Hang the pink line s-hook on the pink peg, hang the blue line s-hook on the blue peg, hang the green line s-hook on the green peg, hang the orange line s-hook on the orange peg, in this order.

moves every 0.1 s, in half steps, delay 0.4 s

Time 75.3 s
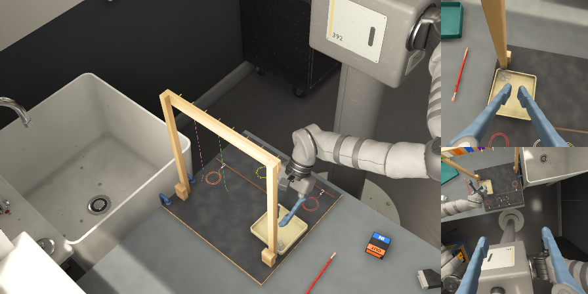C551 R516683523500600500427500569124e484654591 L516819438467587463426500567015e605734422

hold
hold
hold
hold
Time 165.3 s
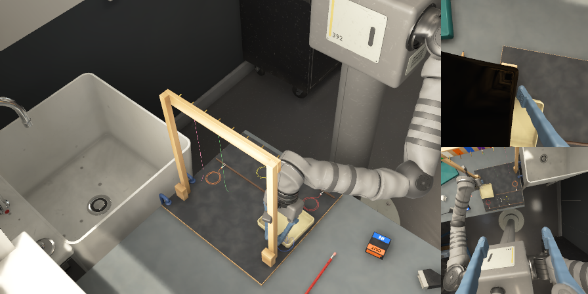C551 R516683523500600500427500569124e484654591 L512824426481596480426500567013e604786446

hold
hold
hold
hold
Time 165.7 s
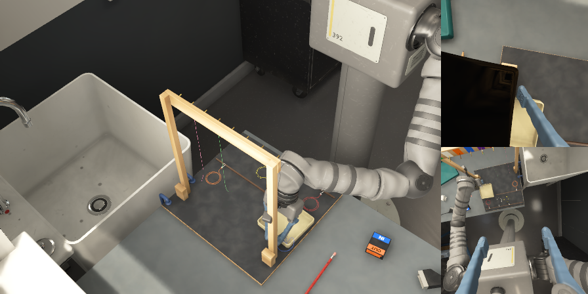C551 R516683523500600500427500569124e484654591 L512824426481596480426500567013e604786446

hold
hold
hold
hold
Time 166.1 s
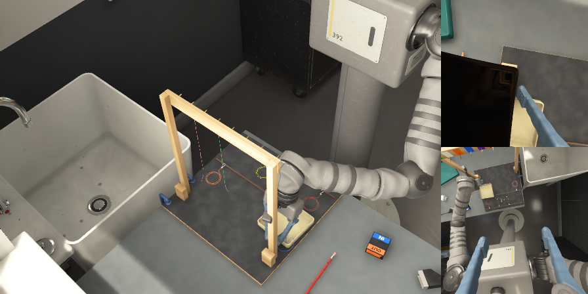C551 R516683523500600500427500569124e484654591 L512824426481596480426500567013e604786446

hold
hold
hold
hold
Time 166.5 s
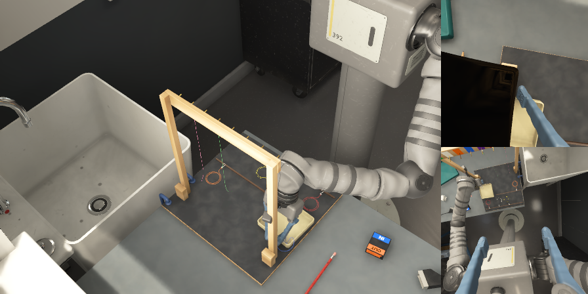C551 R516683523500600500427500569124e484654591 L512824426481596479426500567013e604786446

hold
hold
hold
hold
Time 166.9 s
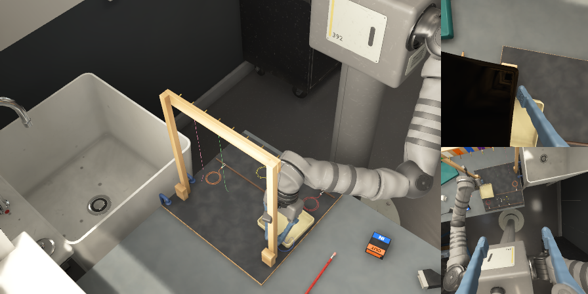C551 R516683523500600500427500569124e484654591 L512824426481596479426500567013e604786446

hold
hold
hold
hold
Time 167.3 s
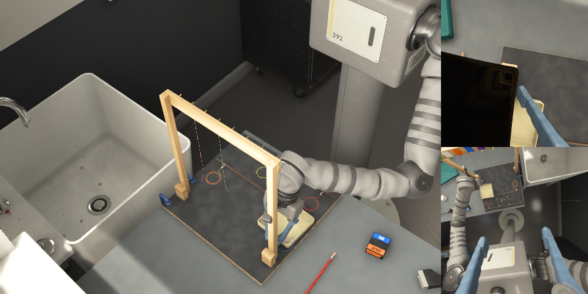C551 R516683523500600500427500569124e484654591 L512824426481596479426500567013e604786446

hold
hold
hold
hold
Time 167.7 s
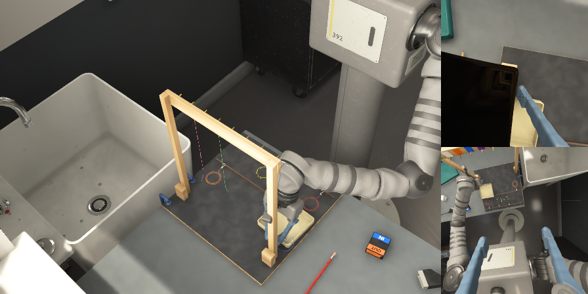C551 R516683523500600500427500569124e484654591 L512824426481596479426500567013e604786446

hold
hold
hold
hold
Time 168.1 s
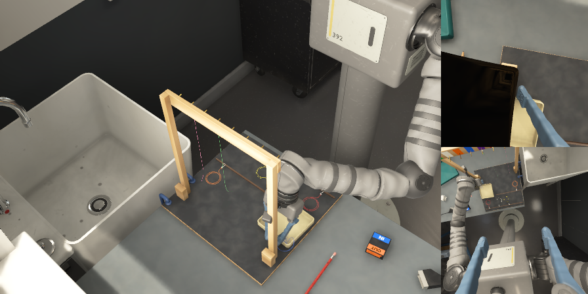C551 R516683523500600500427500569124e484654591 L512824426481596479426500567013e604786446

hold
hold
hold
hold
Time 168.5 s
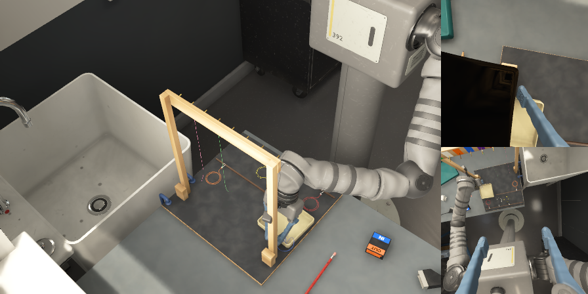C551 R516683523500600500427500569124e484654591 L512824426481596479426500567013e604786446

hold
hold
hold
hold
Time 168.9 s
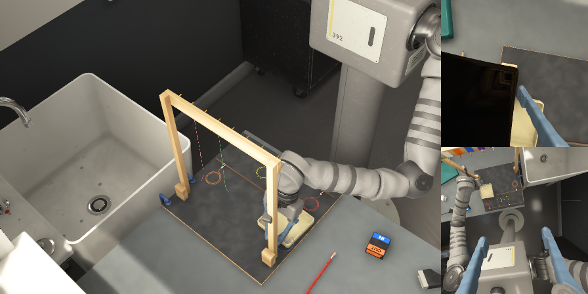C551 R516683523500600500427500569124e484654591 L512824426481596479426500567013e604786446

hold
hold
hold
hold
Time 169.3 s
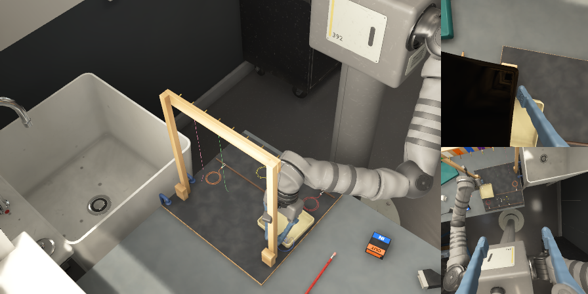C551 R516683523500600500427500569124e484654591 L512824426481596479426500567013e604786446

hold
hold
hold
hold
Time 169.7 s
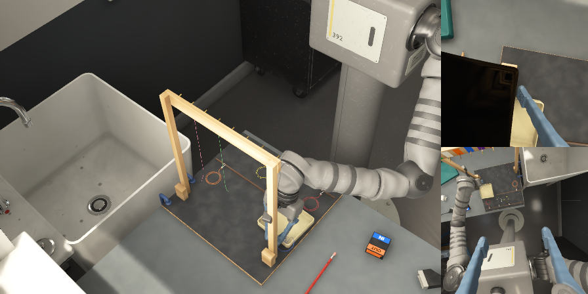C551 R516683523500600500427500569124e484654591 L512824426481596479426500567013e604786446

hold
hold
hold
hold
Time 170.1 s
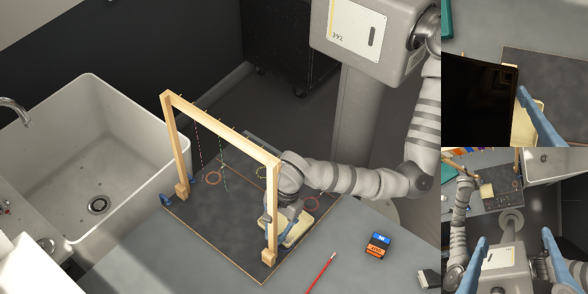C551 R516683523500600500427500569124e484654591 L512824426481596479426500567013e604786446

hold
hold
hold
hold
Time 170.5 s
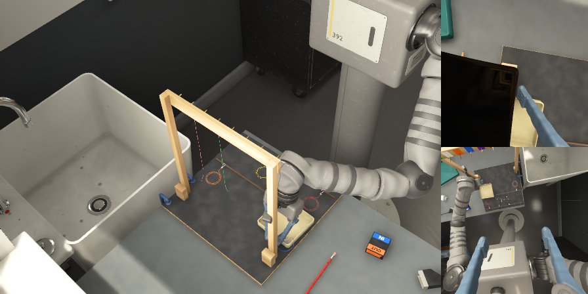C551 R516683523500600500427500569124e484654591 L512824426481596479426500567013e604786446

hold
hold
hold
hold
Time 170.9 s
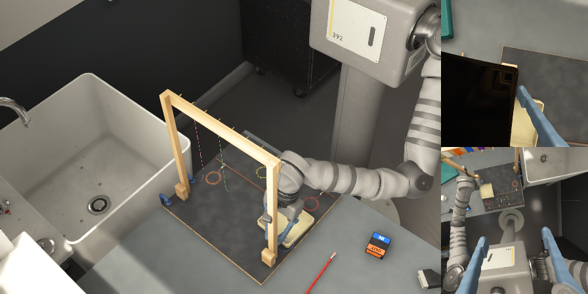C551 R516683523500600500427500569124e484654591 L512824426481596479426500567013e604786446

hold
hold
hold
hold
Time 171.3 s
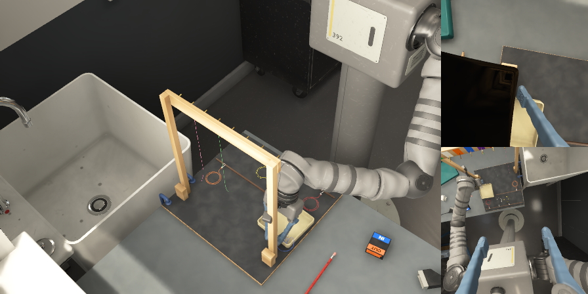C551 R516683523500600500427500569124e484654591 L512824426481596479426500567013e604786446

hold
hold
hold
hold
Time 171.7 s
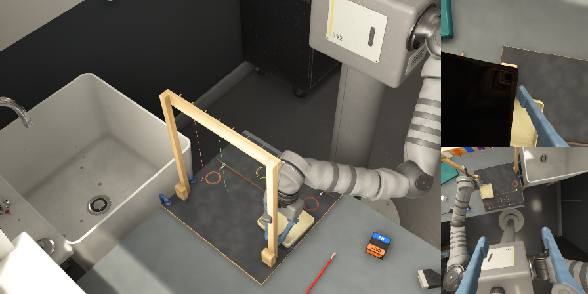C551 R516683523500600500427500569124e484654591 L512824426481596479426500567013e604786446

hold
hold
hold
hold
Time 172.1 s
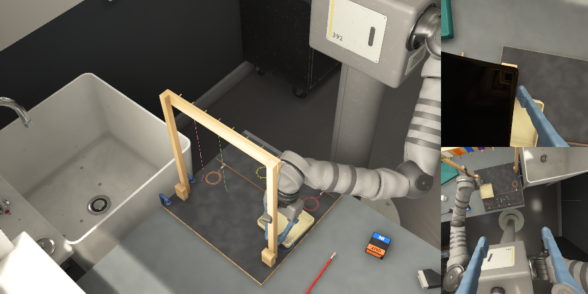C551 R516683523500600500427500569124e484654591 L512824426481596479426500567013e604786446

hold
hold
hold
hold
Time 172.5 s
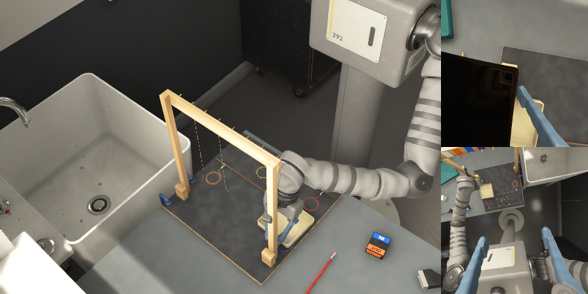C551 R516683523500600500427500569124e484654591 L512824426481596479426500567013e604786446

hold
hold
hold
hold
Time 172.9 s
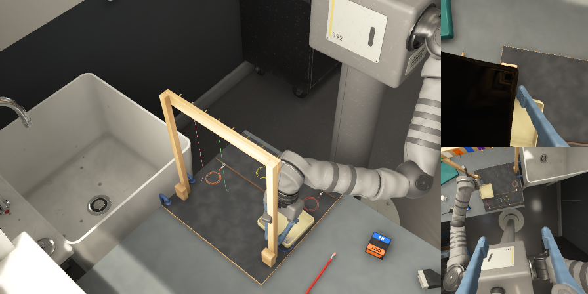C551 R516683523500600500427500569124e484654591 L512824426481596479426500567013e604786446

hold
hold
L503504492
L506508487
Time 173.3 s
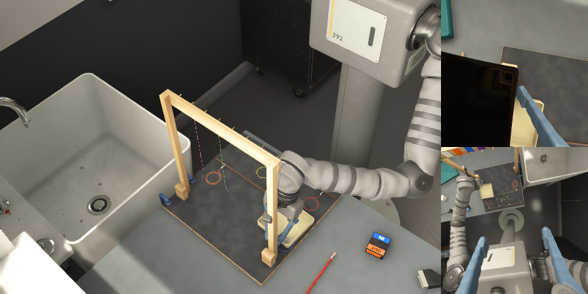C551 R516683523500600500427500569124e484654591 L512824426481596479426500567013e604786446

L506516487
L504520490
L500522498
L500522500
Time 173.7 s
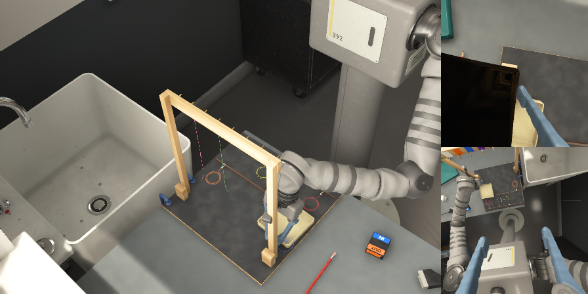C551 R516683523500600500427500569124e484654591 L512825425481596480426500567013e604786446

L500520500
L500518500
L500516502
L502512502
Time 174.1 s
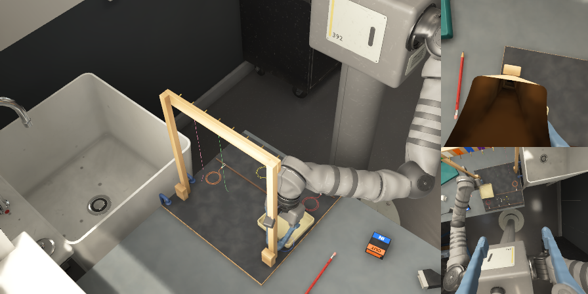C551 R516683523500600500427500569124e484654591 L513828424482596480426500567013e605787446

hold
hold
L500502500
hold
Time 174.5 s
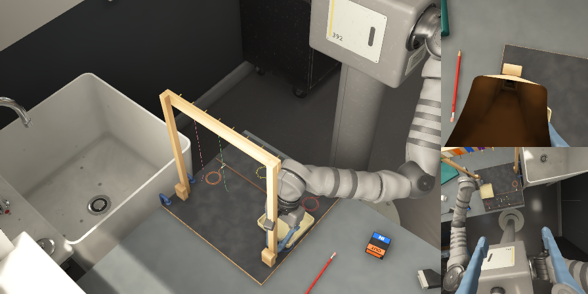C551 R516683523500600500427500569124e484654591 L513831424481596480426500567013e606788447

hold
hold
hold
hold
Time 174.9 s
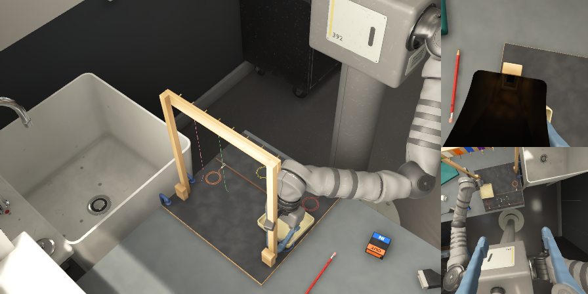C551 R516683523500600500427500569124e484654591 L513831425481596479426500567013e606788447

hold
hold
hold
hold
